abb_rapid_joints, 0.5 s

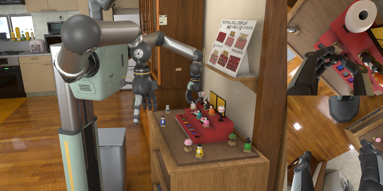R joints 122 48 -95 144 -84 28 97, 337 -185 369, 0 0 -100, 0 100 0, 126, tips 0 -75 145, 23 74 147, 0 74 147, -23 74 147. L joints 126 79 -148 96 -73 -2 -91, 390 586 165, -8 12 -99, 96 -25 -11, 16, tips 0 16 145, 23 -10 146, 0 -18 147, -23 -10 146. Torso joints 779. Base. Camera 675 -1021 727, -35 88 -30, 93 36 -4
T_ROB_R: MoveAbsJ [121.7,47.9,-94.8,144.2,-83.5,27.6,97.0], vmax, fine, tool0;
T_ROB_R: g_MoveTo 126.1;
T_ROB_R: Set_thumb [0.0,-75.3,145.1];
T_ROB_R: Set_index [23.0,73.6,146.7];
T_ROB_R: Set_middle [0.0,73.6,146.7];
T_ROB_R: Set_ring [-23.0,73.6,146.7];
T_ROB_L: MoveAbsJ [126.3,79.4,-147.9,95.9,-73.4,-2.0,-90.9], vmax, fine, tool0;
T_ROB_L: g_MoveTo 16.2;
T_ROB_L: Set_thumb [0.0,16.1,144.8];
T_ROB_L: Set_index [23.0,-9.7,145.8];
T_ROB_L: Set_middle [0.0,-17.8,147.2];
T_ROB_L: Set_ring [-23.0,-10.4,145.5];
Set_torso [778.5];
Set_base [0.0,0.0,0.0];

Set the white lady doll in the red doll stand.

T_ROB_R: MoveAbsJ [120.1,47.9,-95.3,144.6,-83.3,25.6,97.3], vmax, fine, tool0;
T_ROB_L: MoveAbsJ [124.6,81.7,-147.7,96.6,-69.8,-4.0,-91.9], vmax, fine, tool0;
T_ROB_L: g_MoveTo 1.1;
T_ROB_L: Set_thumb [0.0,10.8,142.6];
T_ROB_L: Set_index [23.0,-10.3,145.8];
T_ROB_L: Set_middle [0.0,-9.1,144.4];
T_ROB_L: Set_ring [-23.0,-10.3,145.6];
Set_torso [788.4];
Set_base [0.2,-0.1,0.0];
